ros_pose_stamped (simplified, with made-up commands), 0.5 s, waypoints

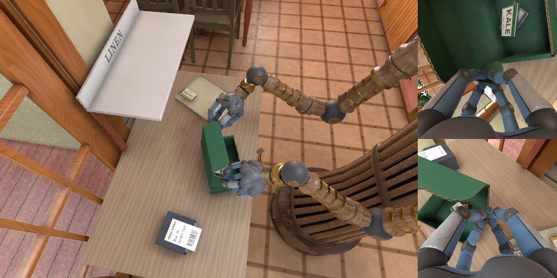R 752 -104 194, 56 48 -67, 15 -86 -49, 4, tips 0 -12 177, 11 1 177, 0 11 177, -11 -1 178. L 671 146 194, 74 -4 -67, -54 -63 -56, 2, tips 0 11 178, 11 0 177, -2 -11 178, -13 1 178. Base. Camera 673 439 1079, 9 -47 -88, -99 -13 -3
right_pose: {position: {x: 0.7524, y: -0.1038, z: 0.1940}, orientation: {x: -0.915, y: 0.006, z: -0.304, w: 0.265}}
right_gripper: {position: 0.0037}
right_thumb: {thumb_x: 0.0000, thumb_y: -0.0119, thumb_z: 0.1770}
right_index: {index_x: 0.0112, index_y: 0.0011, index_z: 0.1770}
right_middle: {middle_x: 0.0002, middle_y: 0.0113, middle_z: 0.1773}
right_ring: {ring_x: -0.0107, ring_y: -0.0014, ring_z: 0.1777}
left_pose: {position: {x: 0.6707, y: 0.1460, z: 0.1936}, orientation: {x: -0.822, y: 0.398, z: -0.376, w: 0.157}}
left_gripper: {position: 0.0018}
left_thumb: {thumb_x: 0.0000, thumb_y: 0.0107, thumb_z: 0.1779}
left_index: {index_x: 0.0107, index_y: 0.0001, index_z: 0.1768}
left_middle: {middle_x: -0.0022, middle_y: -0.0106, middle_z: 0.1781}
left_ring: {ring_x: -0.0128, ring_y: 0.0005, ring_z: 0.1784}
base: {forward: 0.0000, left: 0.0000, turn_left: 0.000}

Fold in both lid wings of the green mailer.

right_pose: {position: {x: 0.7324, y: -0.0830, z: 0.1856}, orientation: {x: -0.877, y: 0.161, z: -0.377, w: 0.249}}
right_gripper: {position: 0.0000}
right_thumb: {thumb_x: 0.0000, thumb_y: 0.0068, thumb_z: 0.1648}
right_index: {index_x: -0.0168, index_y: -0.0040, index_z: 0.1570}
right_middle: {middle_x: 0.0004, middle_y: -0.0155, middle_z: 0.1593}
right_ring: {ring_x: 0.0184, ring_y: 0.0028, ring_z: 0.1566}
left_pose: {position: {x: 0.6667, y: 0.1176, z: 0.1857}, orientation: {x: -0.857, y: 0.242, z: -0.392, w: 0.230}}
left_gripper: {position: 0.0000}
left_thumb: {thumb_x: -0.0060, thumb_y: -0.0102, thumb_z: 0.1629}
left_index: {index_x: -0.0203, index_y: -0.0039, index_z: 0.1518}
left_middle: {middle_x: 0.0048, middle_y: 0.0173, middle_z: 0.1571}
left_ring: {ring_x: 0.0142, ring_y: 0.0068, ring_z: 0.1604}
base: {forward: -0.0001, left: -0.0001, turn_left: 0.000}
